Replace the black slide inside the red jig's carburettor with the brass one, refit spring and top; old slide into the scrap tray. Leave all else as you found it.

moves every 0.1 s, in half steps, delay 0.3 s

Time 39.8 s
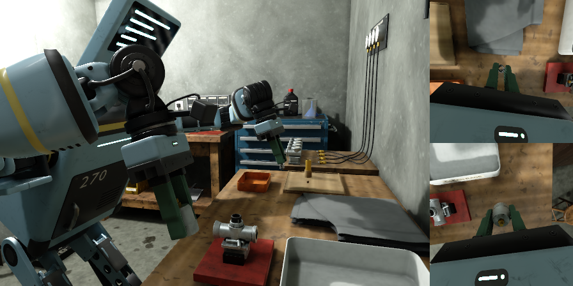C510 R489546343528595483476489403034e405518329 L552554466531593482452500412014e515527544

L554504595500480500500e480496548
L551518589500480500500
L547536580500480498500
L542558570500480500500
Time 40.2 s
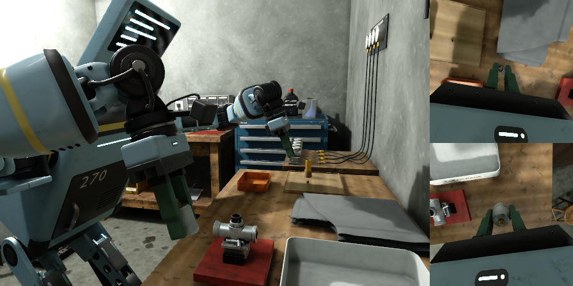C510 R489546343528595483476489403034e405518329 L564554487533593488466500406014e511528556

L539572563500480500500
L533580558502480500500
L530580553502482500500
L523570540500486498500
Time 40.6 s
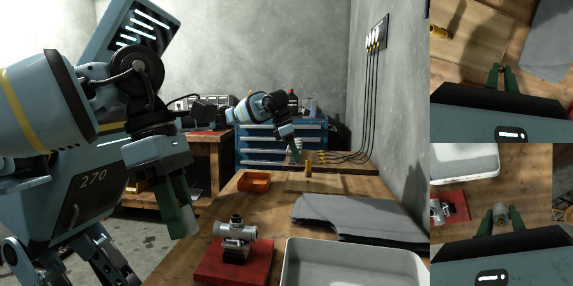C510 R489546343528595483476489403034e405518329 L574564504535593493481500402014e507530565

L513558524500492498500
L505538511500496500500
L501522504
L500510500
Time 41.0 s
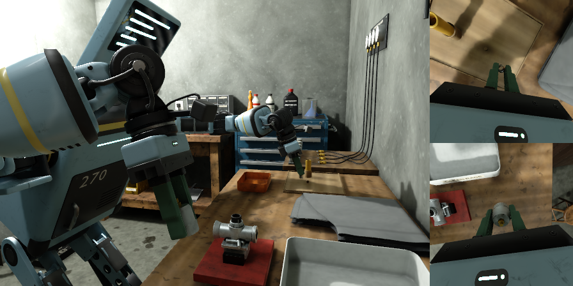C510 R489546343528595483476489403034e405518329 L580580514536593498492500400014e505536568

hold
hold
hold
L500502500
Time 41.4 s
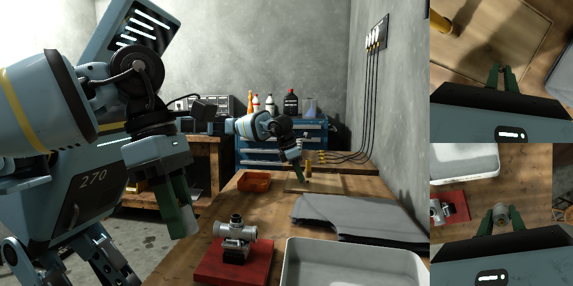C510 R489546343528595483476489403034e405518329 L580585515536593498493500400014e504538569

L500506500
L500510500
L500512500
L500512500
L500512500
L500500500
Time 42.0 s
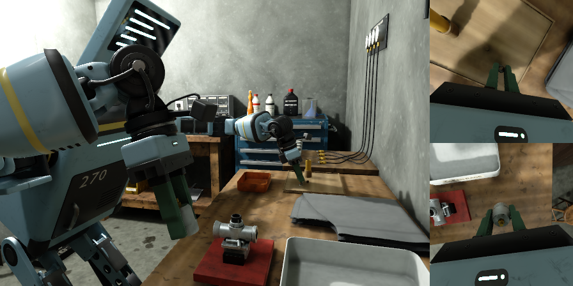C510 R489546343528595483476489403034e405518329 L580586515536593498493500400014e504538569

hold
hold
hold
hold
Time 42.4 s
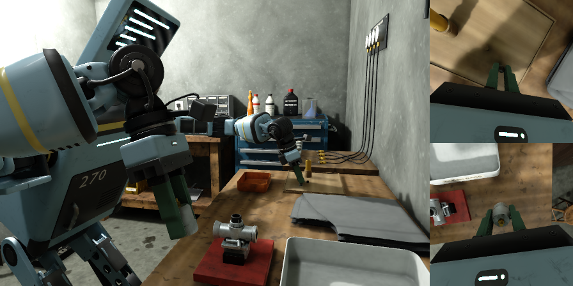C510 R489546343528595483476489403034e405518329 L580587515536593498493500400014e504539569

hold
L500500500500500500519
hold
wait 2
L500496500
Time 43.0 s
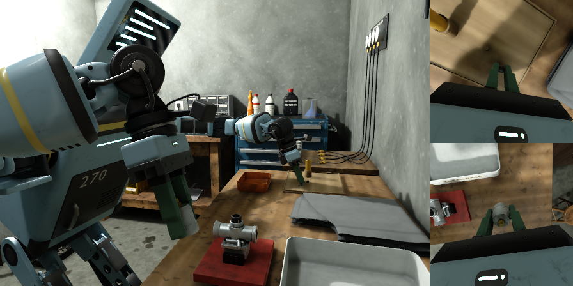C510 R489546343528595483476489403034e405518329 L580587515536593498493500400016e504539569

L500486500
L497472497500502500511
L493452485500506500500
L483434471500510500500
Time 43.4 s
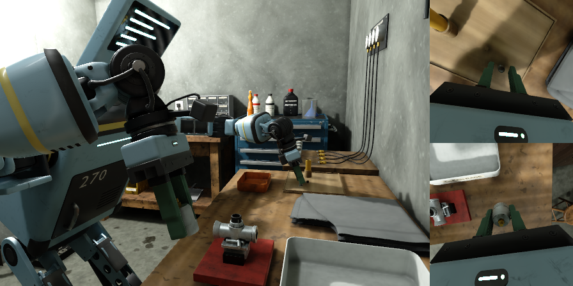C510 R489546343528595483476489403034e405518329 L580586515536593498493500400033e504539569

L473422455500514500500
L467420444500518500500
L463422435500522500500
L460434429500522500500
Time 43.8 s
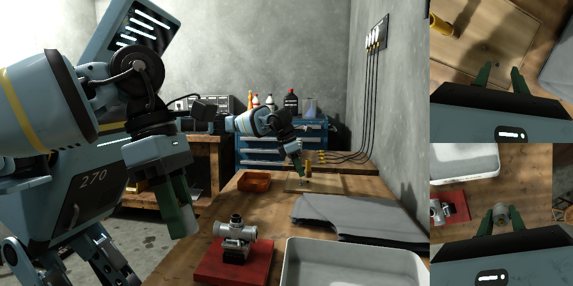C510 R489546343527595483476489403034e405518329 L578577511536593496489500401044e505536568

L453456420500522500500
L449476411500522500500e518486463
L446492404500520500500
L443498402500520500500
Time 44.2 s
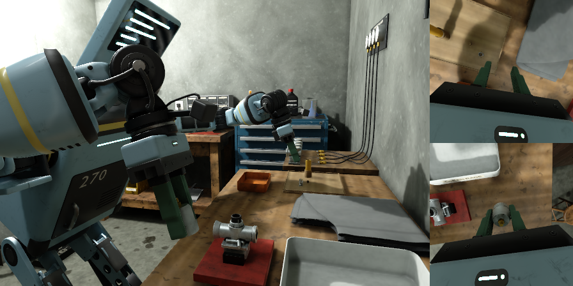C510 R489546343527595483476489403034e405518329 L570560498535593491474500403044e508531563

L443500400500522500500
L443500400500522502500
L443500400498522502500
L443500402498522500500
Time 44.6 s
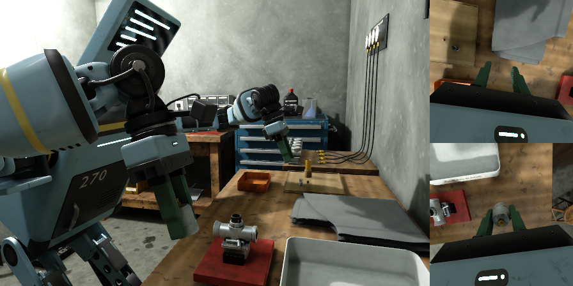C510 R489546343527595483476489403034e405518329 L559557477534593486460500409044e513530553

L443500402500522500500
L443500400500520500500
L443500400500520500500e505490421
L443500402500522500500
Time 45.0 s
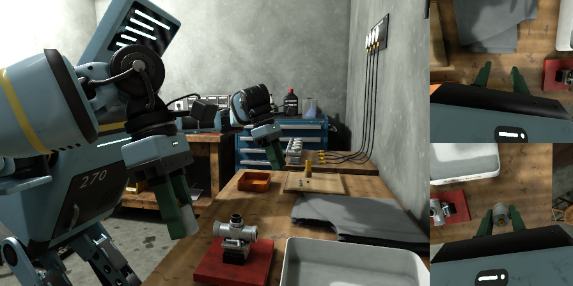C510 R489546343527595483476489403034e405518329 L546557455530593480445500417044e516530539

L443500402498522500500
L443500400498522500500
L443500400500522500500
L441500402500522500500
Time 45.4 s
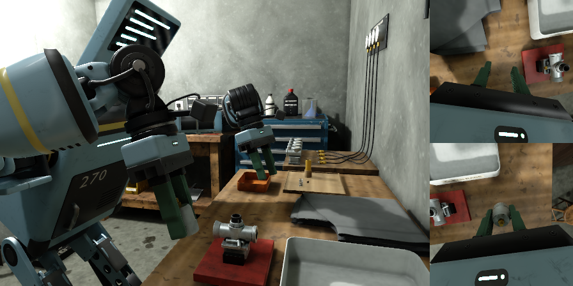C510 R489546343527595483476489403034e405518329 L534557434527593476432500426044e518528521

L441500402498520500500
L448502413498518500500
L460508431500516500500
L473512455500510500500
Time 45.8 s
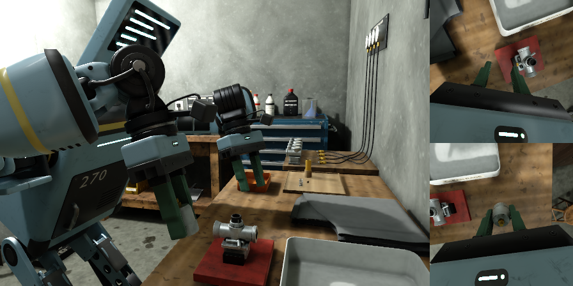C510 R489546343527595483476489403034e405518329 L521557412522593472421500438044e514527502

L487514478
L497512495498502500500
hold
hold
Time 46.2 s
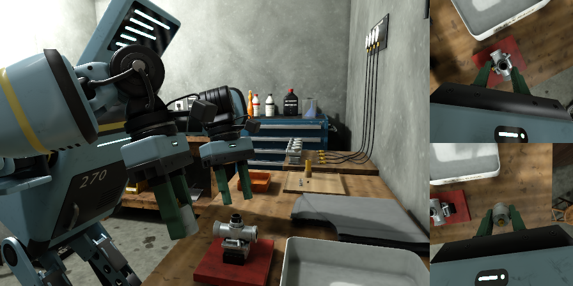C510 R489546343527595483476489403034e405518329 L512559397519594470415500448044e509527488

hold
L500508498
L500518500
L500526500
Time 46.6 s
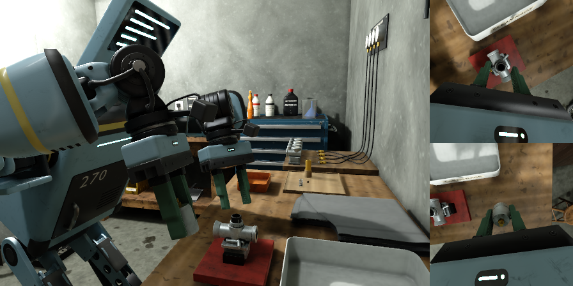C510 R489546343528595483476489403034e405518329 L512560396518593469414500448044e509528488

L500528500
L500522500
L500514500
hold
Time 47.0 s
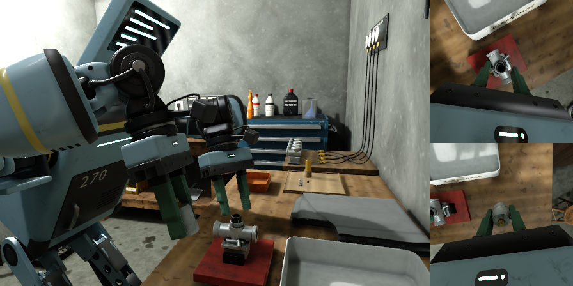C510 R489546343528595483476489403034e405518329 L512564396518593469414500448044e509530488

hold
L502500500500500500473
hold
L500500500
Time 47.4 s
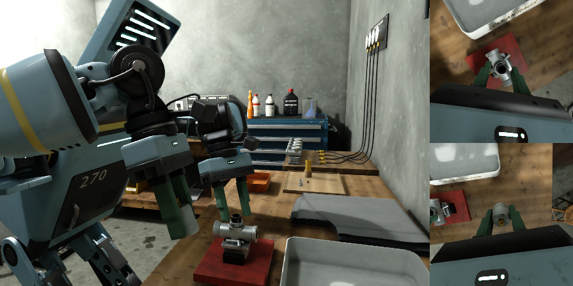C510 R489546343528595483476489403034e405518329 L512567396518593469414500448044e509532488

hold
hold
L500500500500500500493
hold
L500500500500500500504
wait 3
L500494500
L500486500
L500472500
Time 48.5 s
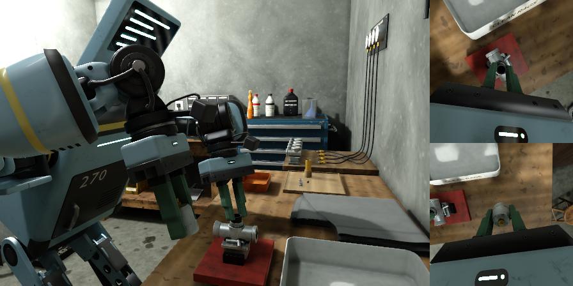C510 R489546343528595483476489403034e405518329 L512567396518593469414500448021e509532488

L500458502
L500444502
L501436506500498498500
L505440521500490498500
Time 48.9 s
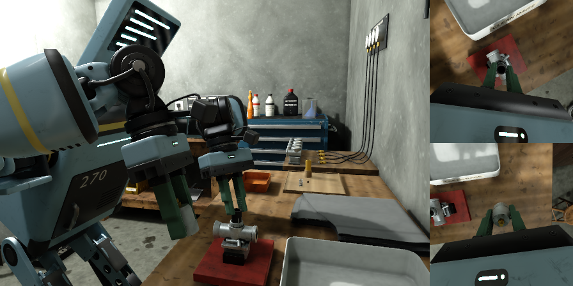C510 R489546343527595483476489403034e405518329 L512563396518593469414500448021e509530488

L510450543500482500500
L518470570502474500500
L524486589502466500500
L527496601500462498500
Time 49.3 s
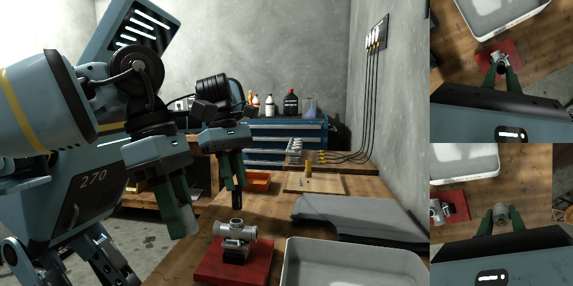C510 R489546343528595483476489403034e405518329 L512550399520593470417500444021e509523488

L525498605500462498500
L524502605502462500500e516478591
Re498500498 L526502607502460500500e511470588
L526500607500460500500e506468591
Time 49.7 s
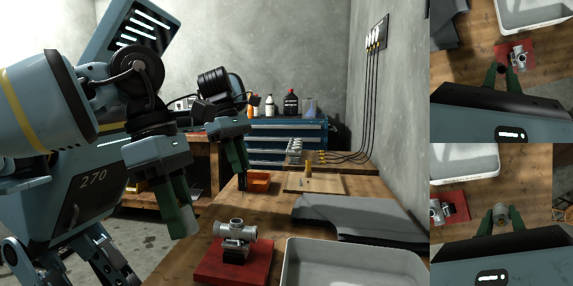C510 R489546343528595483476489403034e405518329 L517547418528593475434501425021e514521501

L524506607500462500500e499480588
L524496605500462498500e493472586
L524502605502462500500e489478587
L524498605502462500500e485486581
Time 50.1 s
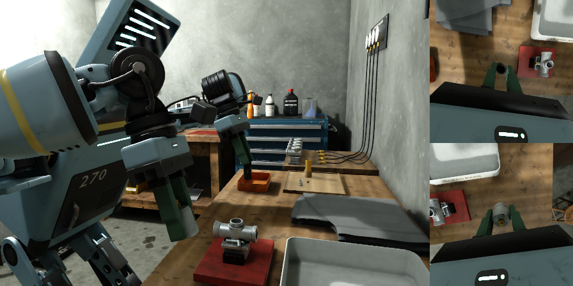C510 R489546343528595483476489403034e405518329 L523547441535592484458501409021e517517521

L524500605502462500500e483498582
L524500605500462500500e476490583
L524500605500460500500e471486580
L522500606502460498500e470500578
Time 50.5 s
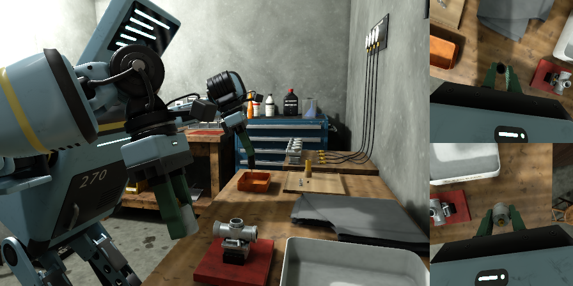C510 R489546343528595483476489403034e405518329 L528547464539592495486501401021e515513540

L522500606502462498500e469512574
L524498605500462500500e466512569
L524498605500462500500e463510566
L520508600502462498500
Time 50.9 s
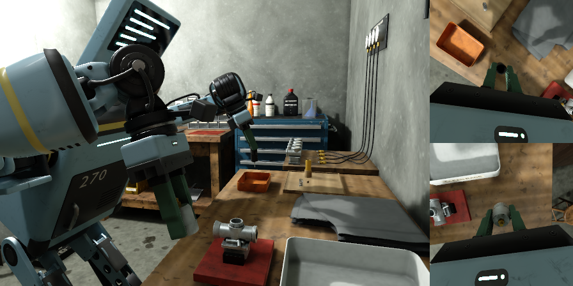C510 R489546343528595483476489403034e405518329 L533547488539592507515501401021e509512558

L519520594502462498500
L517542584500462500500
L514556573500464498500
L510560553500470498500
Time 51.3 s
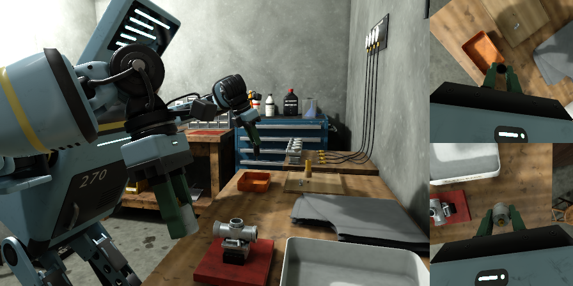C510 R489546343528595483476489403034e405518329 L538548510536591517542500409021e501515572

L506554536500478500500
L504538520
L502520508500496500500
L500508500
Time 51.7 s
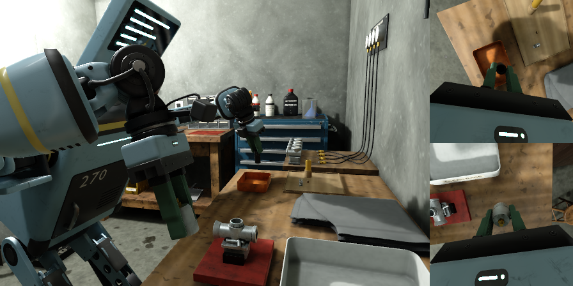C510 R489546343528595483476489403034e405518329 L541560524532591526563500423021e495521581

hold
hold
hold
L502506502503500495500
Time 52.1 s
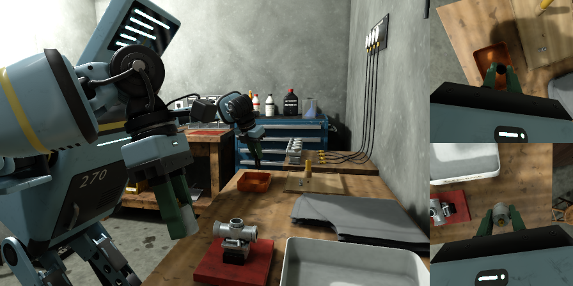C510 R489546343528595483476489403034e405518329 L541564526530591527566500425021e494523582

L505514503508500490500
L508526506515500484500
L510536508520500479500
L512540508521500475500
L512540506519500477508e513510487
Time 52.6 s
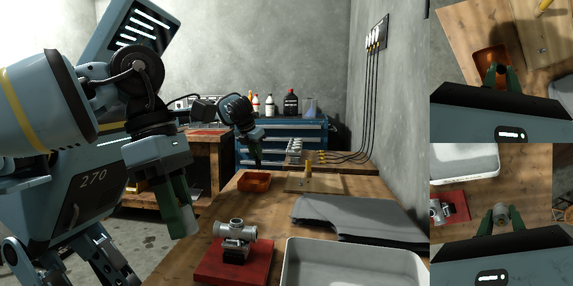C510 R489546343528595483476489403034e405518329 L542565526534589529566500425021e495523582

L505534503513500485500
L498526498
L490520494497500503500
L485518489492500510500
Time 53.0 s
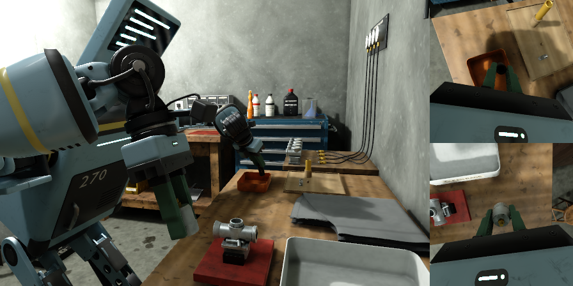C510 R489546343527595483476489403034e405518329 L544574528548577542566500425021e497526579

L482520485489500515500
L482524484485500516500
L482526484485500516500
L482526485487500515500
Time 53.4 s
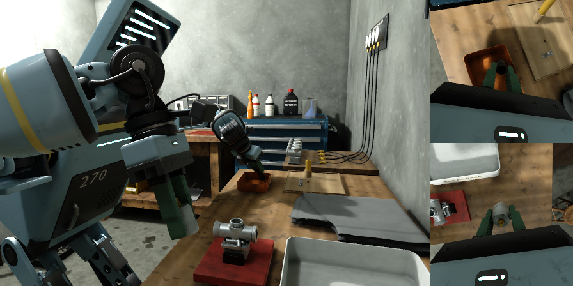C510 R489546343528595483476489403034e405518329 L542579527547578542566500425022e498528579

L487524487490500512500
L490522490494500508500
L492518494
L495510497
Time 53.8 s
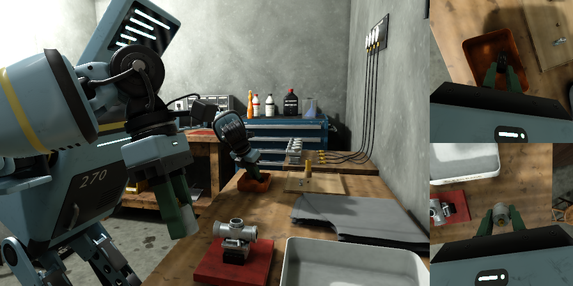C510 R489546343528595483476489403034e405518329 L539584523538586533566500425021e497529579

L498506498
L498502498
hold
hold
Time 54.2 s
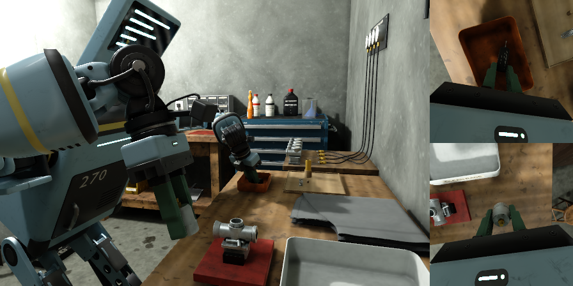C510 R489546343528595483476489403034e405518329 L537588522535588531566500425021e497530579

L500500500500500500510
hold
hold
hold
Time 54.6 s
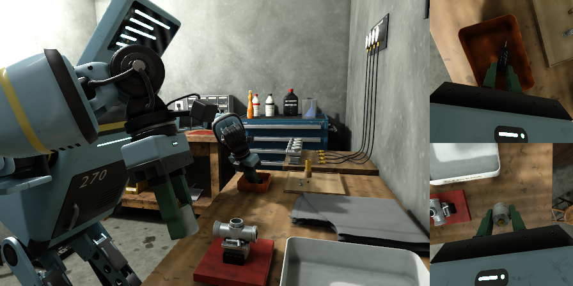C510 R489546343528595483476489403034e405518329 L537588522535588531566500425021e497530579

hold
L500492500
L500482500
L502466502500502500500
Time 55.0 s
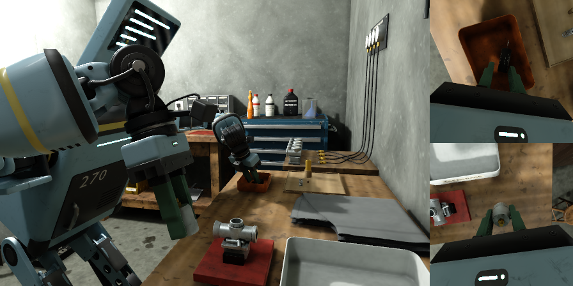C510 R489546343528595483476489403034e405518329 L537588522535588531566500425031e497530579

L507450503500504500515
L520438506498508502500e492474510
L534432513498512502500
L551428517498518502500
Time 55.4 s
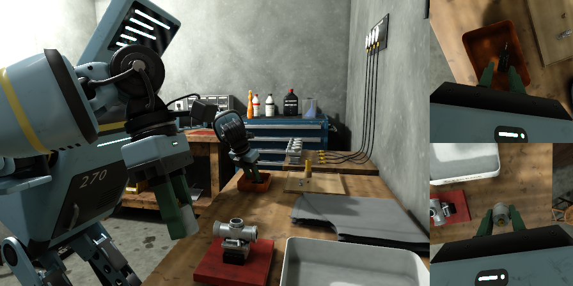C510 R489546343528595483476489403034e405518329 L537583522535588530565500424031e497529579

L564432522499524504500
L579448525499526504500
L589468529499526504500
L597486532499528504500
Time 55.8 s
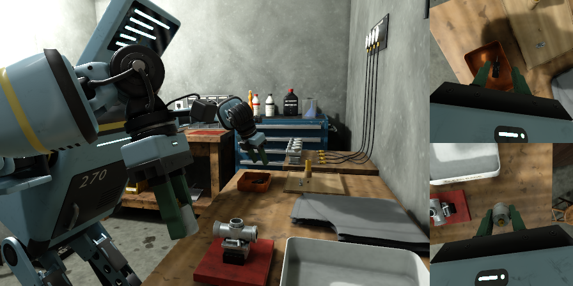C510 R489546343528595483476489403034e405518329 L546568525537590525556500417046e495524581

L602496535498528502500
L602502535498526502500
Re498500500 L602502535498526502500e523492472
L600506533498526502500
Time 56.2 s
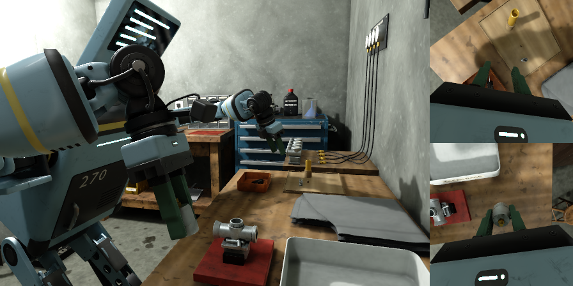C510 R489546343528595483476489403034e405518329 L565562531537591517538501408046e495523581

L593512530498526502500
L573524523498520502500
L549528516498514500500
L524524507500508500500
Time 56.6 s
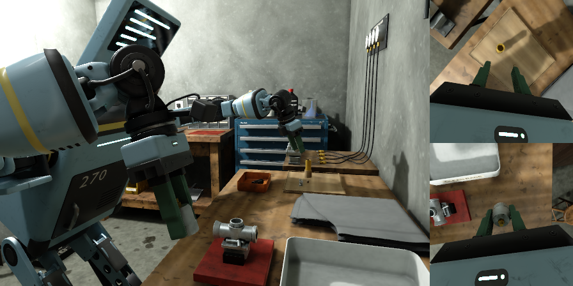C510 R489546343528595483476489403034e405518329 L586562539537593508520501402046e500522575

L509516502
L502510500
hold
hold
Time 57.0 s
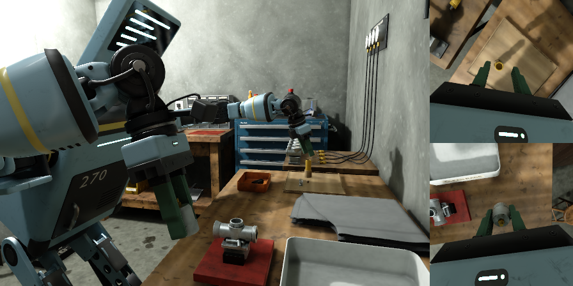C510 R489546343528595483476489403034e405518329 L595567542536593504511500401046e504523569

hold
L500508500
L498518502
L499526504
L499528504
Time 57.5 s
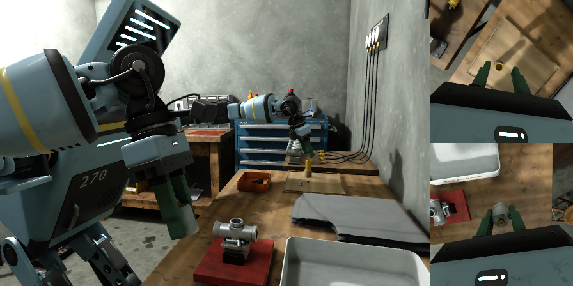C510 R489546343528595483476489403034e405518329 L596568542536593504511500401046e504524569

L500524502
L500514502
L500506500
hold
